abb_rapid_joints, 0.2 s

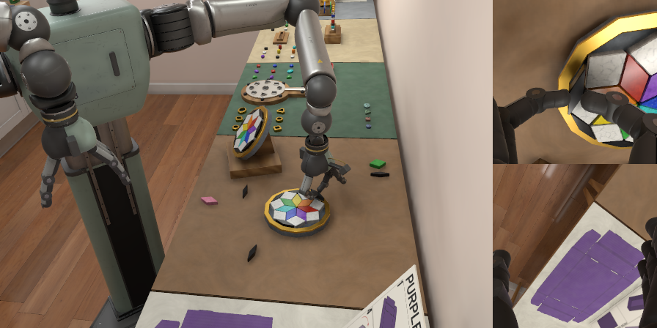R joints 136 29 -110 127 -69 33 97, 398 -103 328, 0 0 -100, 0 100 0, 126, tips 0 -75 145, 23 74 147, 0 74 147, -23 74 147. L joints 100 79 -126 110 -65 -8 -136, 393 461 41, 0 2 -100, 26 -97 -2, 8, tips 0 14 129, 23 -90 140, 0 -11 131, -23 -88 140. Torso joints 811. Base. Camera 1191 -153 851, -73 37 -57, 50 86 -8
T_ROB_R: MoveAbsJ [135.5,29.1,-110.2,126.6,-68.6,33.4,96.8], vmax, fine, tool0;
T_ROB_R: g_MoveTo 126.1;
T_ROB_R: Set_thumb [0.0,-75.3,145.1];
T_ROB_R: Set_index [23.0,73.6,146.7];
T_ROB_R: Set_middle [0.0,73.6,146.7];
T_ROB_R: Set_ring [-23.0,73.6,146.7];
T_ROB_L: MoveAbsJ [100.1,78.9,-125.6,110.2,-65.4,-7.9,-136.0], vmax, fine, tool0;
T_ROB_L: g_MoveTo 8.0;
T_ROB_L: Set_thumb [0.0,14.4,128.9];
T_ROB_L: Set_index [23.0,-89.6,139.6];
T_ROB_L: Set_middle [0.0,-11.3,130.7];
T_ROB_L: Set_ring [-23.0,-87.5,139.8];
Set_torso [810.8];
Set_base [0.0,0.0,0.0];

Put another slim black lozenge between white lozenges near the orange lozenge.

T_ROB_L: MoveAbsJ [99.5,78.6,-125.8,110.0,-64.7,-8.2,-135.9], vmax, fine, tool0;
T_ROB_L: g_MoveTo 0.0;
T_ROB_L: Set_thumb [0.0,12.4,127.5];
T_ROB_L: Set_index [23.0,-93.4,136.7];
T_ROB_L: Set_middle [0.0,-7.4,128.5];
T_ROB_L: Set_ring [-23.0,-87.2,140.0];
Set_base [-0.1,0.0,0.0];
